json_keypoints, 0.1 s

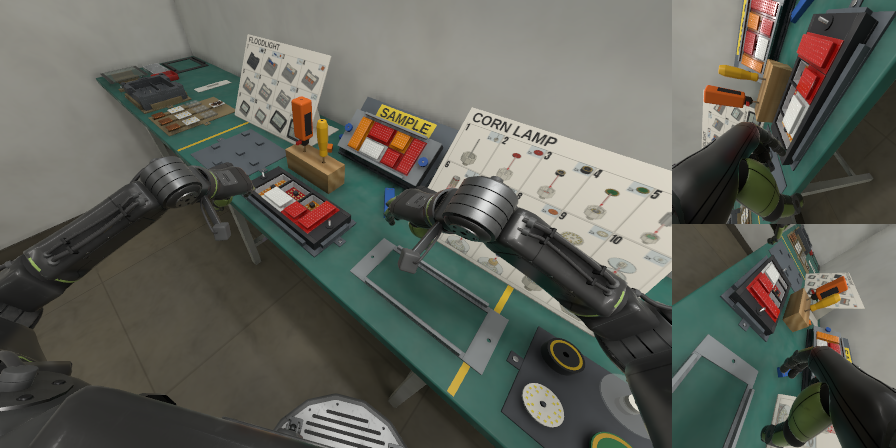R 468 -60 102, 29 -22 -93, 65 76 2, 73, tips 15 3 125, 24 91 126, 6 91 125, -10 40 66, -21 39 60. L 498 357 81, 31 46 -83, -84 55 -1, 36, tips 15 -12 124, 15 -81 126, 6 -44 74, -10 -40 66, -21 -39 60. Base. Head 12 48. Camera 99 18 509, 65 14 -74, 21 -98 0
{"right": {"points": [432.8, -34.0, 214.3, 437.3, -95.5, 101.3, 497.9, -24.9, 103.6], "thumb": [14.8, 2.7, 124.6], "index": [23.6, 90.8, 125.6], "middle": [6.2, 90.7, 125.2], "ring": [-9.9, 40.2, 66.0], "little": [-21.4, 38.8, 59.6]}, "left": {"points": [460.5, 302.0, 180.7, 474.6, 372.1, 80.3, 521.2, 341.4, 80.9], "thumb": [14.9, -11.7, 124.4], "index": [15.2, -81.2, 125.7], "middle": [6.1, -43.7, 74.0], "ring": [-9.8, -40.5, 66.0], "little": [-21.4, -38.7, 59.8]}, "base": [0.0, 0.0, 0.000], "head": [0.210, 0.839]}

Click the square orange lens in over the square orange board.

{"right": {"points": [420.7, -85.7, 216.3, 416.0, -146.2, 102.7, 483.4, -81.5, 103.9], "thumb": [15.0, 2.6, 124.3], "index": [23.7, 91.0, 125.5], "middle": [6.3, 90.9, 125.2], "ring": [-9.9, 40.2, 66.4], "little": [-21.1, 38.7, 59.9]}, "left": {"points": [460.6, 301.9, 180.7, 474.7, 371.9, 80.3, 521.2, 341.4, 80.9], "thumb": [15.0, -11.8, 124.4], "index": [15.2, -81.1, 125.7], "middle": [6.2, -43.8, 74.1], "ring": [-9.9, -40.5, 65.7], "little": [-21.2, -38.7, 59.8]}, "base": [-0.1, -0.1, 0.000]}
